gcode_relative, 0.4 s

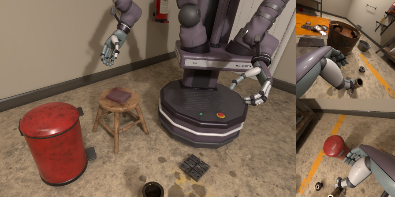R 316 -570 610, 80 3 -60, -39 -73 -56, 53, tips 15 9 140, 21 76 140, 4 78 141, -12 79 136, -27 82 121. L 534 -62 595, 30 -75 -59, -87 -47 16, 53, tips 15 -8 140, 21 -76 140, 4 -77 140, -12 -79 136, -28 -82 121. Camera 1107 -394 908, -85 1 -53, -2 100 5

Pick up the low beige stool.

T1 G91 G1 X-13.3 Y-9.7 Z-9.9 A1.6 B-1.0 C1.2 S58.0
T2 G91 G1 X-18.1 Y-22.3 Z-8.8 A-0.6 B2.4 C-1.8 S57.9
T2 M100 (middle) 0.0 -0.5 1.0
